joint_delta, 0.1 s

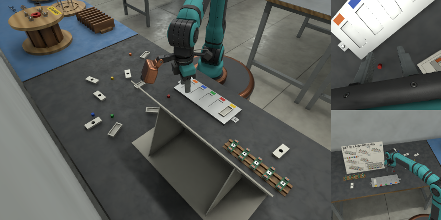R joints -35 7 100 5 76 52, 582 384 81, -9 3 -100, 31 95 0, 42. Base. Camera 987 882 636, -35 -57 -74, -84 54 -1

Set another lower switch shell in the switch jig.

R549550438521521545500 B500500500
